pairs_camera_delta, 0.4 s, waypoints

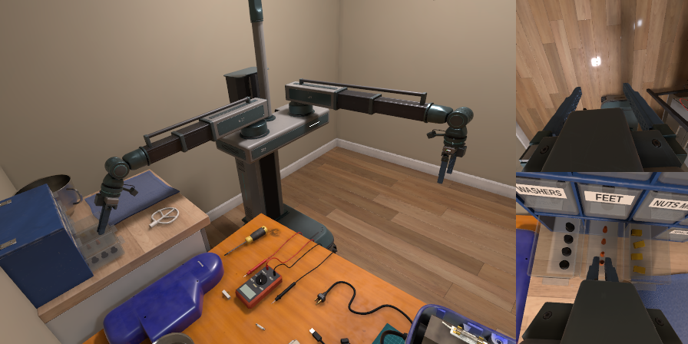R -563 208 1007, -32 94 14, -64 -32 69, 10. L 737 13 1106, 12 85 51, -75 41 -52, 80. Camera 679, -12 -86 -50

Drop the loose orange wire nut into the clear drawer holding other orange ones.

R: position x=+0 y=+6 z=+4 rotation rx=+2.2 ry=+1.1 rz=-2.3 grip=-2 | L: position x=+0 y=+0 z=+0
